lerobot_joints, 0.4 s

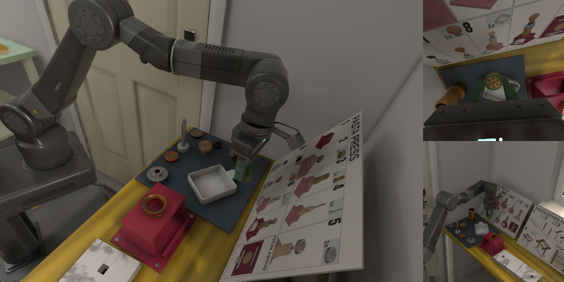R joints 51 51 38 0 91 22, 430 -559 108, 1 0 -100, -95 -30 -1, 40. Torso joints 266. Base. Camera 88 -800 515, 53 57 -63, 79 -61 11
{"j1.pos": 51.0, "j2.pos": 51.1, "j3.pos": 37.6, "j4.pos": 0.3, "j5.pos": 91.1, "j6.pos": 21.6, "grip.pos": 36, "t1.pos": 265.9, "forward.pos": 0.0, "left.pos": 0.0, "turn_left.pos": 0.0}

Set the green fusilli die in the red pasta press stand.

{"j1.pos": 58.2, "j2.pos": 43.4, "j3.pos": 47.9, "j4.pos": 0.1, "j5.pos": 88.6, "j6.pos": 23.8, "grip.pos": 1, "t1.pos": 265.9, "forward.pos": 0.0, "left.pos": -0.2, "turn_left.pos": 0.0}
